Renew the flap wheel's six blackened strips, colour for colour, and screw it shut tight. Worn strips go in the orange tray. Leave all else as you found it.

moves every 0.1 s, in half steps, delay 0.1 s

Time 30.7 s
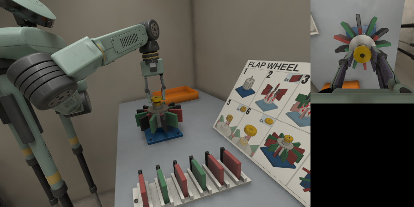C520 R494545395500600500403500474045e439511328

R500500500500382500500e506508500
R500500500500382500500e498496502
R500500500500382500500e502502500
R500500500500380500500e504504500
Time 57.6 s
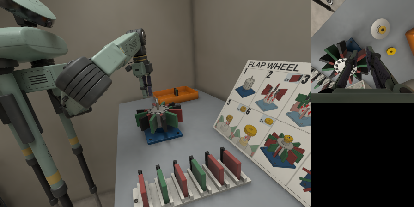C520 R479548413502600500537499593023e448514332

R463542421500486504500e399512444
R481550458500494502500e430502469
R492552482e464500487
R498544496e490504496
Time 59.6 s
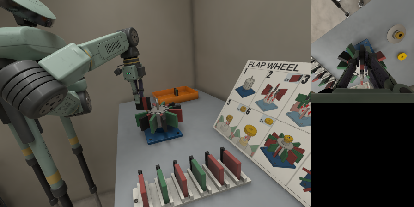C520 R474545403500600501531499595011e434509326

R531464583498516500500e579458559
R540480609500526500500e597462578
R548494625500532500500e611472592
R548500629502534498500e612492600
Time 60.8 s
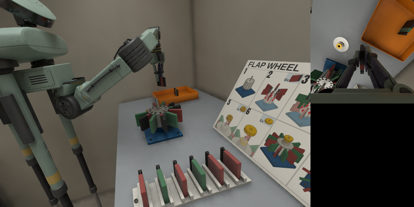C520 R501541477498600499580502559011e483503392

R548508629502534496500
R548510627502534496500
R548522623502536498500
R546540615502536498500
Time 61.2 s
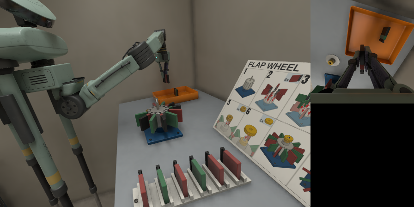C520 R511543504499600500593501538011e483505422

R536564593500530496500
R527578568500522496500
R517568536502512498500
R510548514502506498500
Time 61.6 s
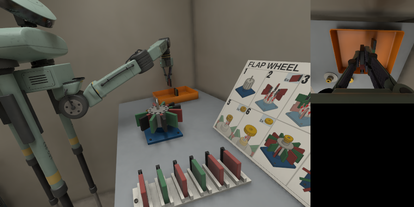C520 R516556519499600499598501522011e481513438

R504524502
hold
R500502498
R500502498
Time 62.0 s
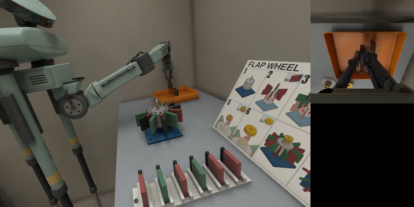C520 R517559519500600500598500521011e482514437

R502500496
R504498482
R509496464
R513492440
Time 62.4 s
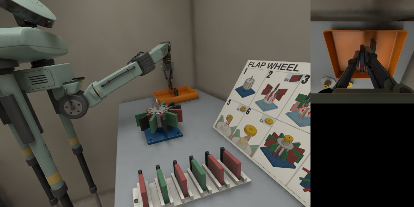C520 R518559516501600500598499521011e483514434

R515496426
R513518442
R506546470
R502568492
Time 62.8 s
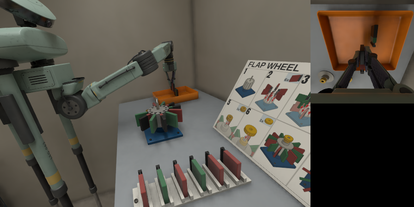C520 R520563504500600500598500521011e487514421

R500572498
R500556500
R500536500500500500512
R500516500
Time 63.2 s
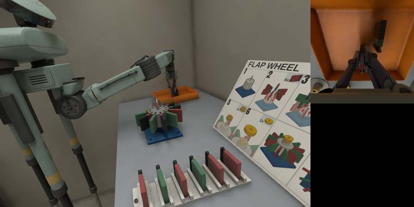C520 R520574504500600500598500521012e489520420

hold
hold
hold
hold
R500492500
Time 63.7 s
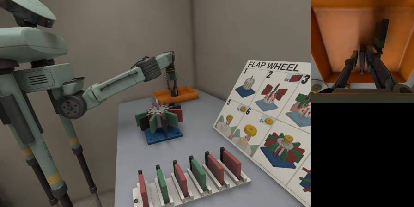C520 R520575504500600500598500521023e489520420

R500480500
R500462500
R498444498
R496414488500506500500
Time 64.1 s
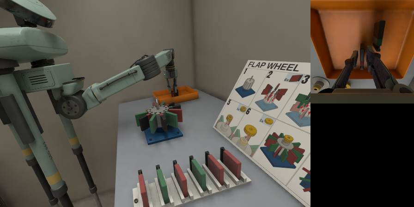C520 R520568504500600500598500521023e488517420

R490394474500512500500
R481394444500522500500
R471414414500530500500
R464442389500534500500
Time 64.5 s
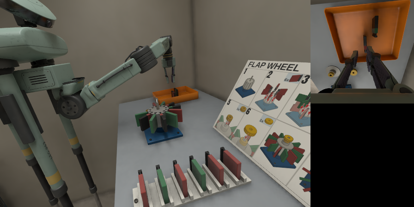C520 R516548493501600500600499507023e485506411

R460468379500534502500e492484376
R458484373500532502500e488500372
R458492373500530502500e476498374
R458494373498530502500e462494377
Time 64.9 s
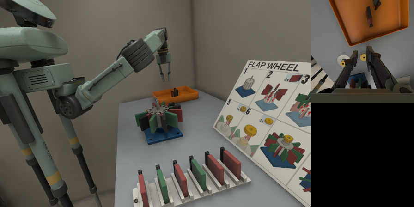C520 R508543468501600501599499484023e481503384

R456494369498530504500e452494377
R456496371498528504500
R458496373498528504500
R458496373498530502500
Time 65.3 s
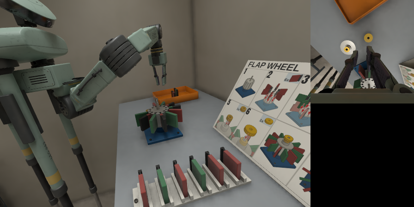C520 R499541442501600501593500464023e469502359

R458496371500530502500
R456494371500528502500
R458494375498528502500
R456496371498530502500e389510418
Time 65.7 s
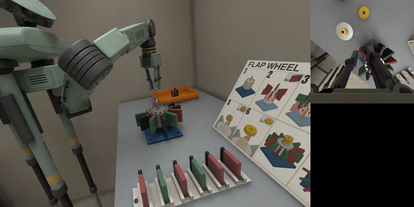C520 R490540415501600500584499445023e451505338

R458498375500530502500e385512428
R458504375500530502500
R460512381498526502500
R468528405498518502500e409528460
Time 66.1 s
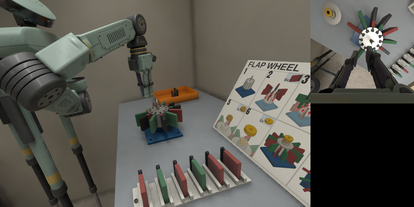C520 R481540390501600501571500429023e427510324

R477542436498510502500e432524475
R489554466e458518485
R498560488e468498495
R500560498e478496498
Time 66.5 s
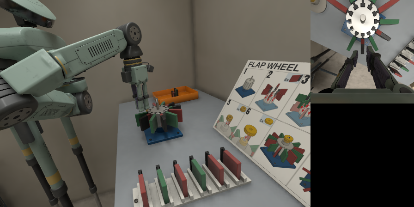C520 R478551381500600500568500426023e416513320

R500558500e490510494
R500550500e496520492
R500538500502500500477
R500520500
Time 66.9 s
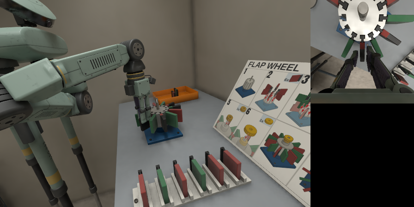C520 R478561381500600500568500426022e415516319

hold
R500500500
hold
hold
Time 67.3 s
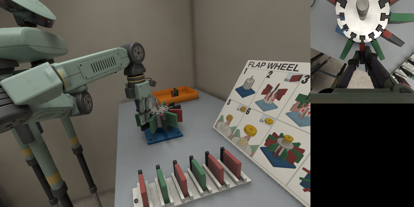C520 R478562381500600501568500426011e415516319

hold
hold
hold
hold
R500486500
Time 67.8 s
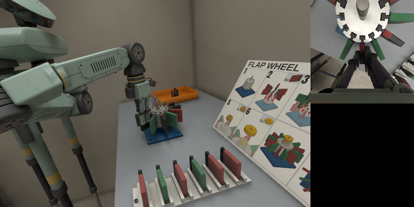C520 R478562381500600501568500426011e415516319

R500470500
R500448500
R500436500
R500428500
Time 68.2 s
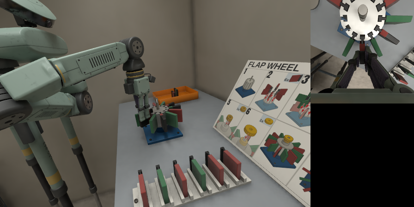C520 R478554381500600501568500426011e415512320

R500428500
R500430500
R502434504e516476512
R508450522e540488513
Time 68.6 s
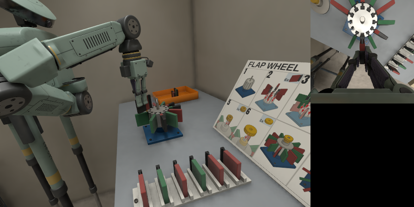C520 R478539381500600501568500426011e416506323

R515464546498496500500e570500515
R525480580498486500500e598500528
R532490607500478500500e611488544
R536498623500472500500
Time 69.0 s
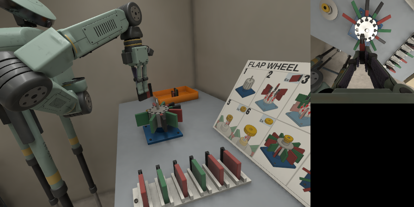C520 R482532393500600500572500431011e435505329

R536502629500468500500
R538506631502466500500
R540506631502468498500
R540506631502468498500
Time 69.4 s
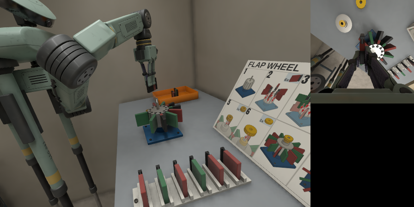C520 R490533420499600499586501449011e456499346

R538506629502468498500
R538506631502468498500e592520608
R538506631502468498500e586528613
R540508629502468498500
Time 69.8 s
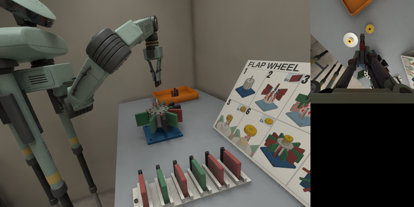C520 R497534447499600499595501470011e474500368

R540508631502468498500
R540514631502466498500
R538524625502464498500
R536548615502462498500
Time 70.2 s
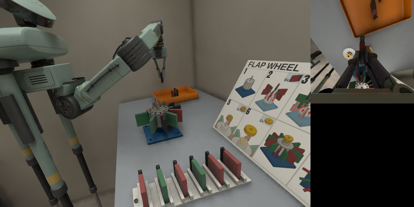C520 R505536474499600499600501493011e483503395

R532572603502462498500
R525590572502468498500
R515594544502476498500
R508574518502488498500
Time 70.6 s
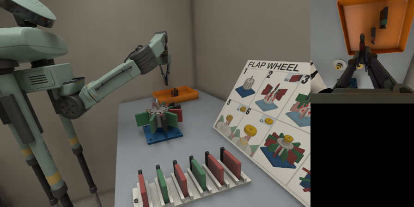C520 R511551493499600499598501518011e488512409

R504550504
R502524500502498500500
R502508498
hold
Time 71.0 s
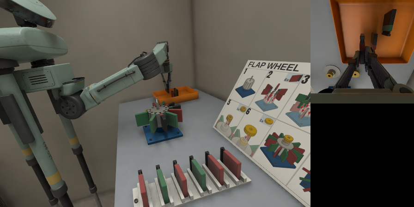C520 R511560494500600500598500521011e489515408

hold
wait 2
R500518500
R500538500
R500560500
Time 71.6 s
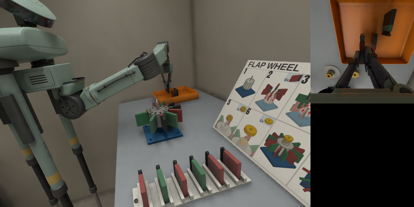C520 R511562494500600500598500521011e489517408

R500566500
R500556500
R500536500500500500512
R500516500
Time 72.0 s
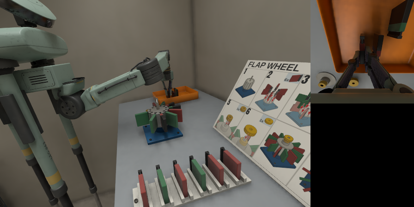C520 R512574494500600500598500521011e491522406

hold
hold
hold
hold
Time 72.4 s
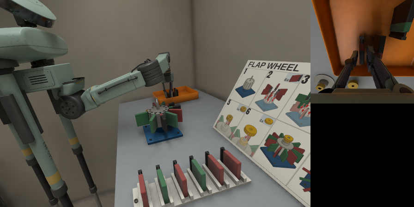C520 R512575494500600500598500521023e491522406

R500492500
R500482500
R500462500
R498444498
R496412488
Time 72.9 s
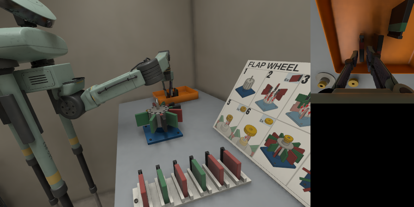C520 R512570494500600500598500521023e490519407

R496392470
R493394438
R492416408
R488446384
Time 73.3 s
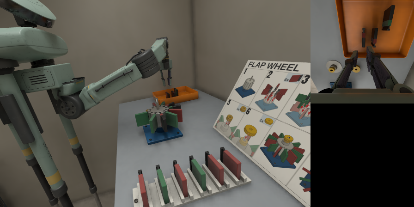C520 R510549485500600500598500521023e486509398

R486468370
R484484364
R484490362
R484494362
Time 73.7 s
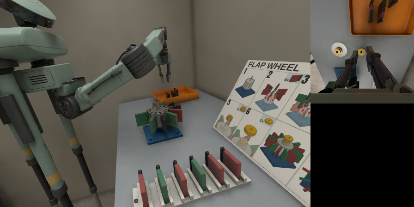C520 R507542458500600501598499521023e480508373

R486496362
R486496362
R484494362e422498395
R484494362e414496403
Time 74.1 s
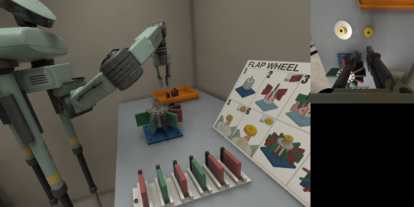C520 R504541430500600501598499521023e467511350

R484494362e401486412
R484496364e403498422
R484496366e401496432
R484502364e401502440
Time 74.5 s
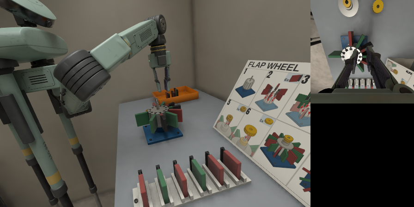C520 R501540402500600501598500521023e447510332

R486512372e403498452
R490528400e419500465
R493542428e442512473
R497554462
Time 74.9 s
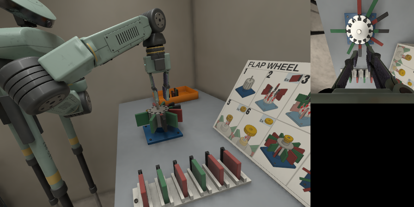C520 R498543378500600501598500521023e430511324

R498560486
R500562500
R500558502
R500550500
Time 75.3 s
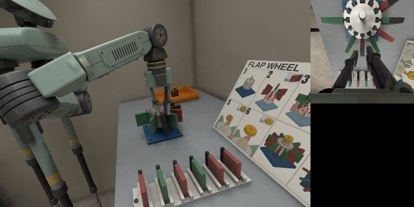C520 R498556375500600500598500521023e429517322

R500536500500500500477
R500518500
R500506500
hold
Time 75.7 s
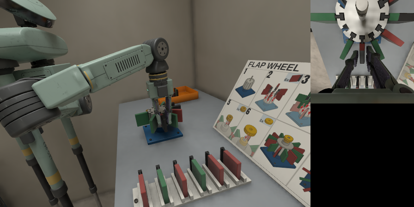C520 R498562375500600500598500521016e429520321

hold
hold
hold
hold
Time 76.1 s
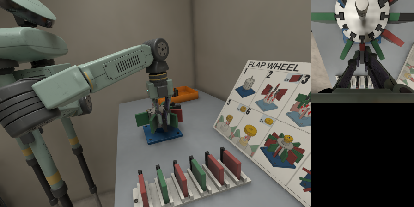C520 R498562375500600500598500521011e429520321

hold
hold
R500486500
R500468500
